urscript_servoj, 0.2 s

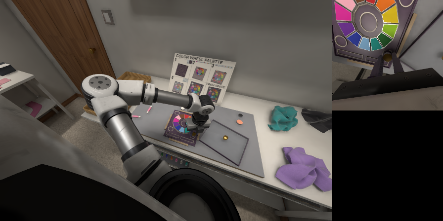R joints -72 106 99 134 84 73 -96, 585 43 817, 0 0 -100, 60 -80 0, 25. Torso joints 571. Base. Camera 239 36 1360, 59 30 -75, 46 -89 0
servoj([-1.2619, 1.8511, 1.7301, 2.3355, 1.4745, 1.2665, -1.6759])
rq_move(198)
set_torso([0.571])
set_base([0.000, 0.000, 0.0000])

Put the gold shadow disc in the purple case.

servoj([-1.2551, 1.8333, 1.7523, 2.3291, 1.4924, 1.2631, -1.6851])
rq_move(211)
